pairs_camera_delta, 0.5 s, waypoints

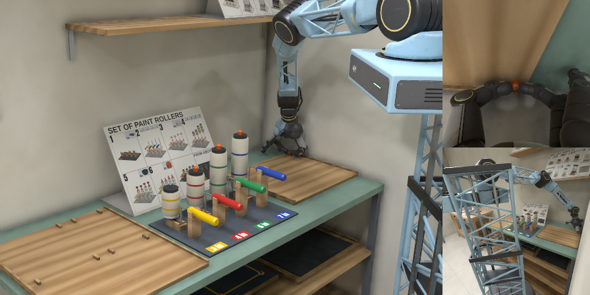R 285 25 2257, 8 80 60, -82 -29 50, 9, tips 0 -19 157, 30 108 170, 0 14 159, -30 108 170. Base. Camera 750, 1 -95 -32

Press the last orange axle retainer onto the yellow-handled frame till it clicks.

position x=-20 y=-61 z=-53 rotation rx=+1.2 ry=-0.4 rz=+1.1 grip=-9 thumb thumb_x=+0 thumb_y=+4 thumb_z=-2 index index_x=+0 index_y=-10 index_z=+5 middle middle_x=+0 middle_y=-8 middle_z=-3 ring ring_x=+0 ring_y=-11 ring_z=+6 | base forward=+0 left=+0 turn_left=+0.0
